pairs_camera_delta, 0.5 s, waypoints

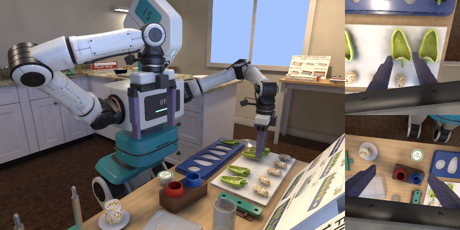R -52 37 679, 1 96 29, 67 -22 71, 128. L 354 151 927, 1 96 29, 50 -26 83, 49. Base. Camera 466, -1 -96 -29

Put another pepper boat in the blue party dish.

R: position x=+0 y=+0 z=+0 | L: position x=-25 y=-42 z=+10 rotation rx=-0.1 ry=-27.7 rz=-8.3 grip=-3 | base forward=+0 left=+0 turn_left=+0.0
